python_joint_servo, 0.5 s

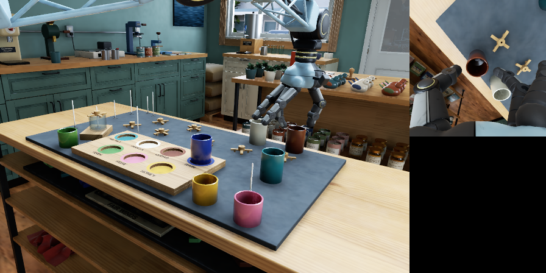R joints 39 74 50 46 131 -76 34, 907 -342 111, -1 0 -100, -79 61 1, 71, tips 0 -48 176, 30 125 157, 0 46 178, -30 125 157. Torso joints 575. Camera -6 -642 365, 77 54 -32, 58 -81 3
arm.servo_j([0.677, 1.286, 0.869, 0.810, 2.284, -1.324, 0.591])
arm.gripper.move(0.071)
arm.move_thumb(0.000, -0.048, 0.176)
arm.move_index(0.030, 0.125, 0.157)
arm.move_middle(0.000, 0.046, 0.178)
arm.move_ring(-0.030, 0.125, 0.157)
torso.move(0.575)

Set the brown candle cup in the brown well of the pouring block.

arm.servo_j([0.678, 1.310, 0.863, 0.812, 2.274, -1.298, 0.593])
arm.gripper.move(0.037)
arm.move_thumb(0.000, -0.033, 0.174)
arm.move_index(0.030, 0.119, 0.162)
arm.move_middle(0.000, 0.026, 0.176)
arm.move_ring(-0.030, 0.119, 0.161)
